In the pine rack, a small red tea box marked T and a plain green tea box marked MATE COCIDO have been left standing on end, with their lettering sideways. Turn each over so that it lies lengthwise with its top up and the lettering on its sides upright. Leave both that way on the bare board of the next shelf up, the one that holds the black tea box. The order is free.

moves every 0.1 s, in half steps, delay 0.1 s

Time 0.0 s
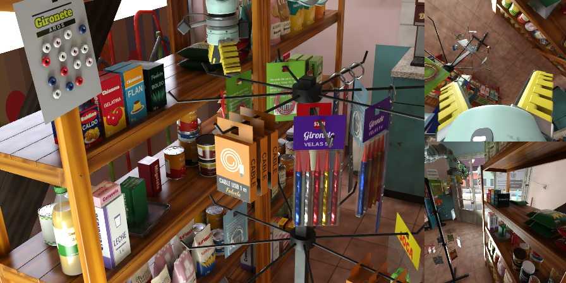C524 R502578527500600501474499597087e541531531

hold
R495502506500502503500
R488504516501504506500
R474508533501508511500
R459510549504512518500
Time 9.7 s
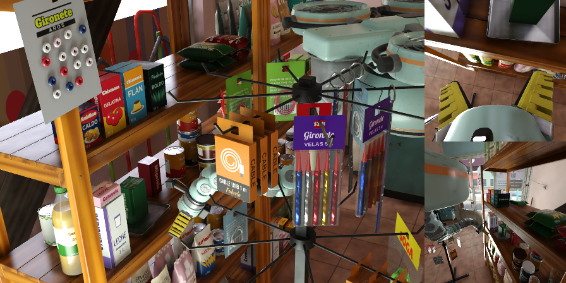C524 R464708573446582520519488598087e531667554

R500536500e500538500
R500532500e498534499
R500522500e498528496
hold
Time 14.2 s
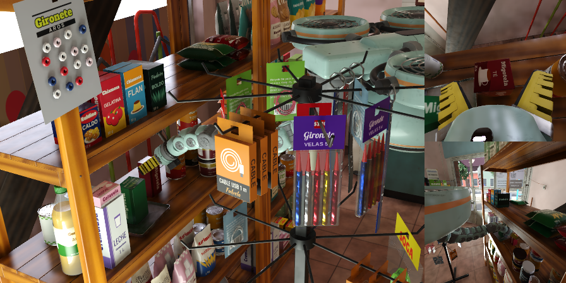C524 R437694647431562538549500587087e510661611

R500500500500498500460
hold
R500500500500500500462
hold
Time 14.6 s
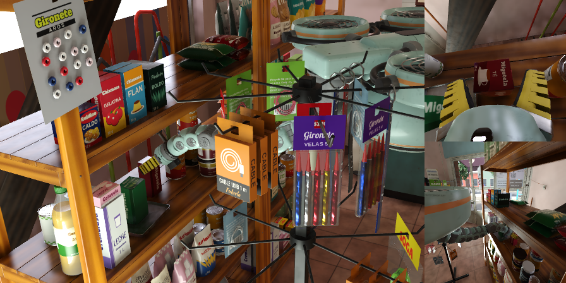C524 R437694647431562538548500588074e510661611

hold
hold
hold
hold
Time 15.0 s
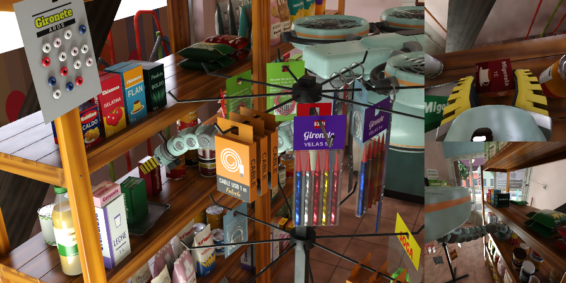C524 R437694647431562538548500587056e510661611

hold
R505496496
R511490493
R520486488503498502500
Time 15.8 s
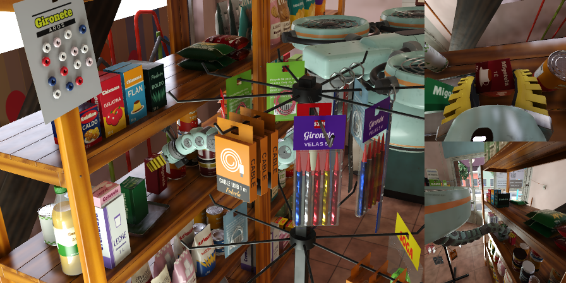C524 R444689643427556539545496589055e515667603

R542484485528490519500
R542484485531488522500
R542488485532488520500
R544488486532488520500
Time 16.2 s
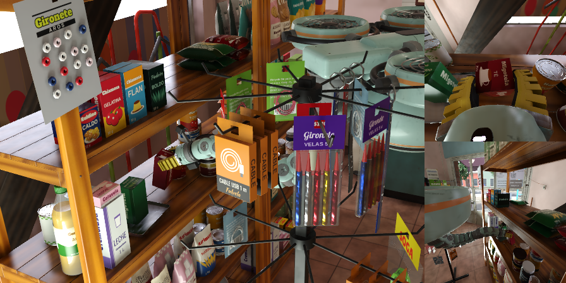C524 R454687640417538542539484591055e524676592

R547484486532488520500
R553476488532486520500
R560470488531484519500
R571458490529480518500
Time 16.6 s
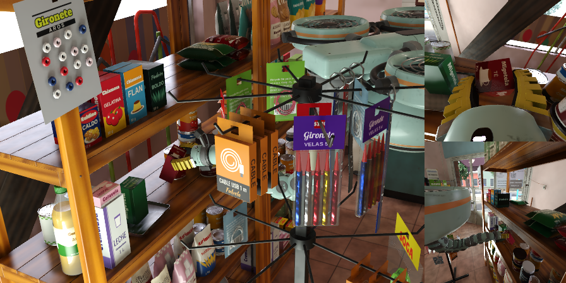C524 R465682637410516540534469589055e537686588

R579450490531478516500
R584444489529476515500
R589438490529476515500e603500553
R590440489530476513500e596490542
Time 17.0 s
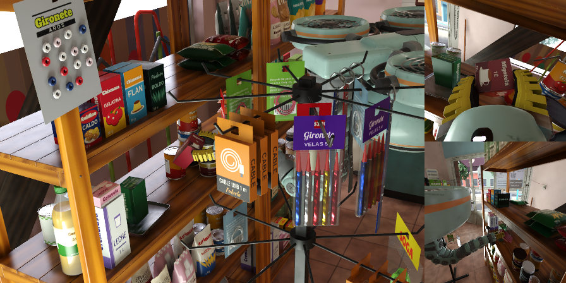C524 R481672634404500527524454585055e557691597

R590440489530476513500e578488527
R590438492530474513500e552492515
R591434490530474513500
R588430488532474515500
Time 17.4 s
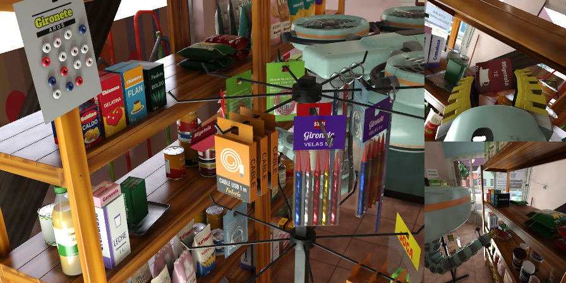C524 R500660632401488509515439578055e574690602

R578428487533476513500
R558420487534478511500
R540412488533480510500
R520400488535482510500
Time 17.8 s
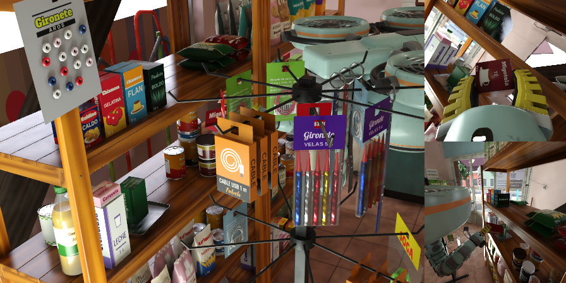C524 R515644630403479490510424564055e575687608

R504396485535486510500e489436585
R490396487535488507500e486428583
R483406489535488507500e477422578
R466426499535490504500
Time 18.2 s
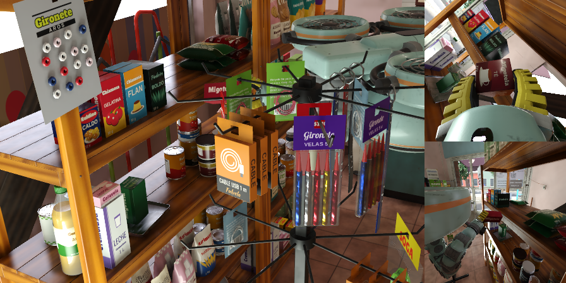C524 R515623627406479474508410544055e573674626

R448448505534492501500
R425474515535494497500
R410492521536496493500
R410504524532500492500
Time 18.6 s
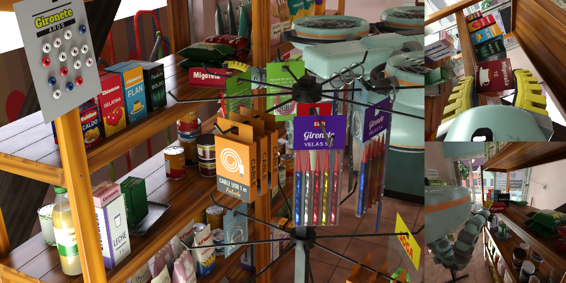C524 R502614629408488463505402520055e563660638

R422508523526502492500
R442508519521502493500
R461506511514500495500
R482504506507502498500
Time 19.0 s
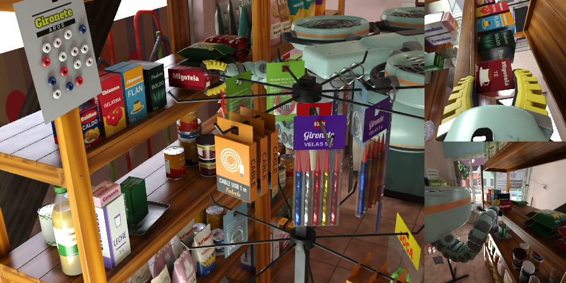C524 R488614633408499461501400502055e552652642

R494504501
hold
hold
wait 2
R502504501
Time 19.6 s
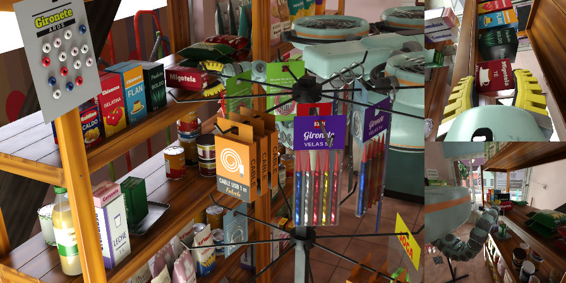C524 R486615633408500462500400500055e550651642

R502508501
R502510501
R502510501
R503510500
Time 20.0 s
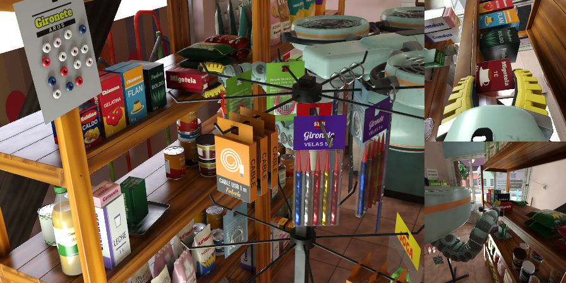C524 R486616633408500462500400500055e550652642

R501512498
R500512500
R499512502
R500512500
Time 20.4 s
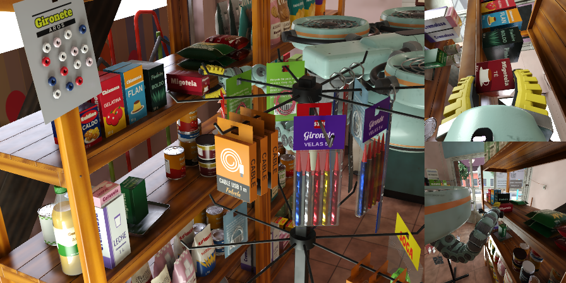C524 R487619633408500462500400500055e551654641

R500512500
R500512500
R500500500
hold
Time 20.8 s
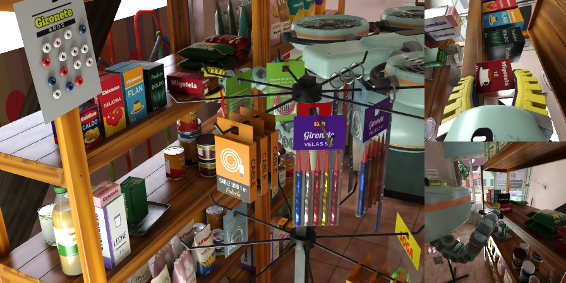C524 R487620633408499462501400499055e551656640

hold
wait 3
R500500500500500500518
hold
hold
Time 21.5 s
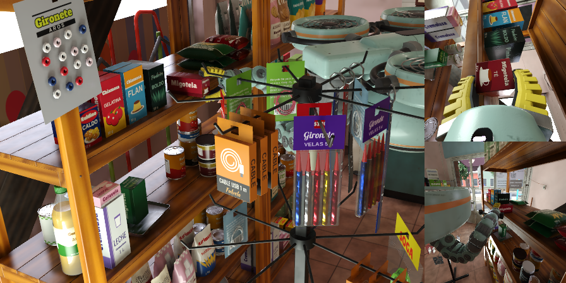C524 R487620633408500462500400500055e551655641

hold
hold
hold
R503500502
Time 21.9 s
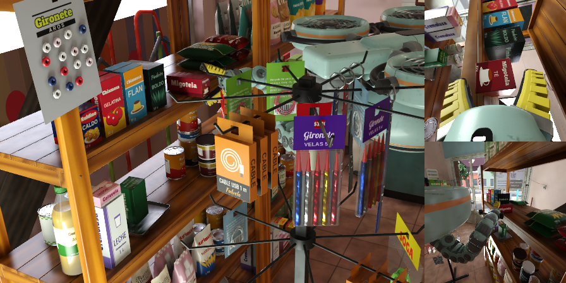C524 R487620633408500462500400500076e551655641

R515500507
R530500511500500500460
R543500513501500498460
R543498510501504496460
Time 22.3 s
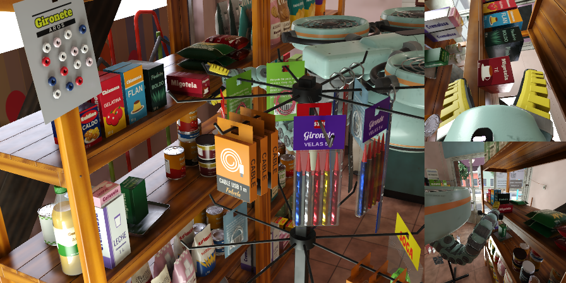C524 R491620635408500462500400500076e554655641

R526494500501508493500
R508492486502512491460
R499492479503514490460
R498492476503516490460
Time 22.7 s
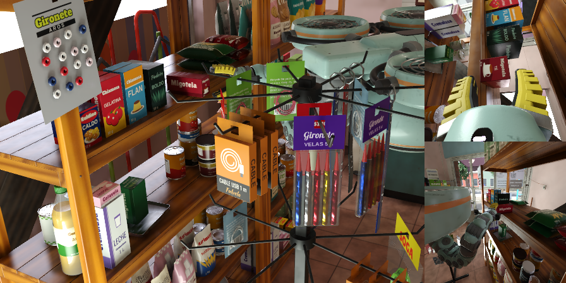C524 R496619634405506469494400499056e559653642

R498492476503516490460
R498492476503514490463
R497490478501514488500
R497490478501514488500
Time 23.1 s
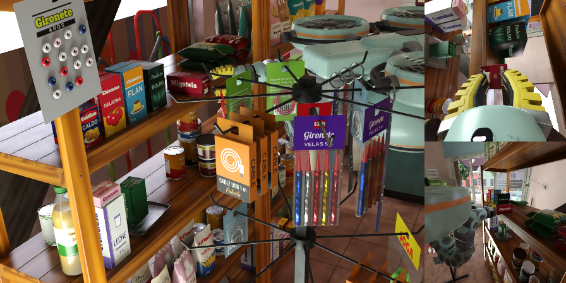C524 R495617629403514479486401498022e560649641

R496492479503514490500
R491494485503512492500
R477496500501508496500
R466498514500504497500
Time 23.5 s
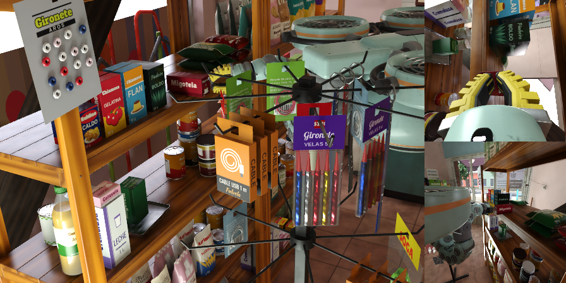C524 R493616625403520490480402498005e558642640

R460500519
R457500522
R458500525
R458500525
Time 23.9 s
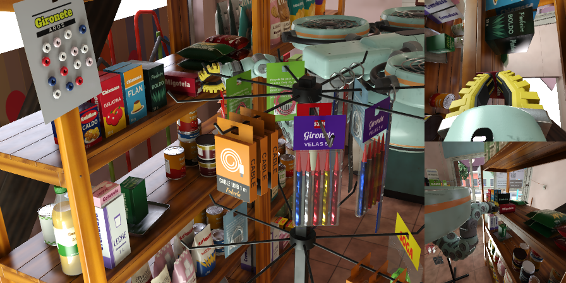C524 R485616629403521490479402498005e553641640

R458498525
R460498522
R467500520
R477500513
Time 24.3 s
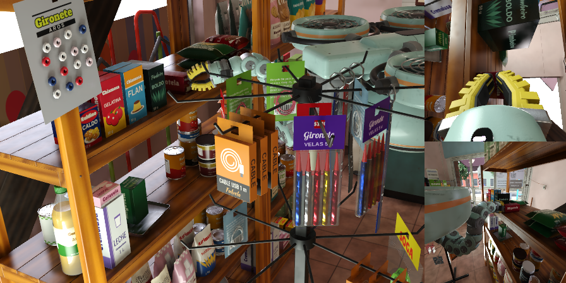C524 R476616634403521490479402498005e546641640

R488502506500500500500
hold
hold
R502500501
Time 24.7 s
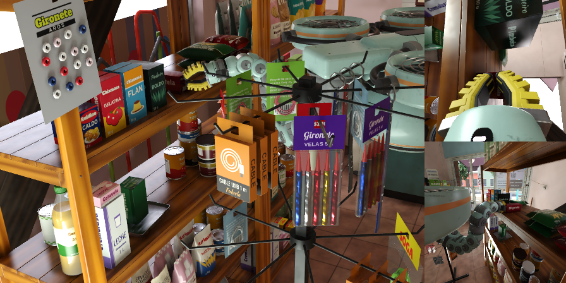C524 R474616635403521490479402498005e544641639

R503500500
R512498494
R521502489498502499540
R531512486494502501540
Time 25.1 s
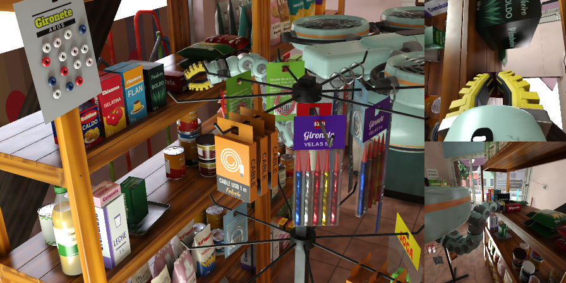C524 R476615635403521490479402498005e545641639

R535528484488502499540
R537550485481504498540
R534572489474506498540
R529590492468506498540e551580471
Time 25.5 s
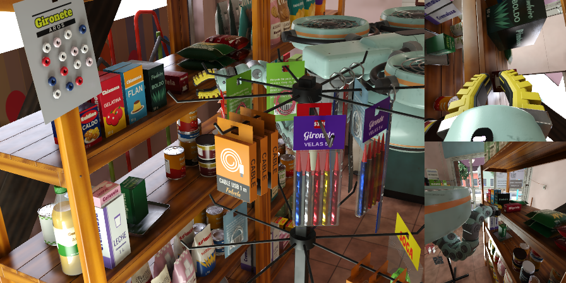C524 R483623631403521491478403509020e552646638

R522600497464506497540
R520604498463506499540
R518602496464508497540
R508592493464510497536
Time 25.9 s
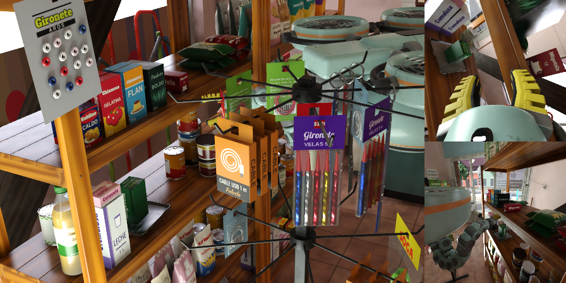C524 R488644630403520491478409534055e561664631

R491580488465512496500
R471566482467516497500
R454554477468520495500
R441546472469522494500
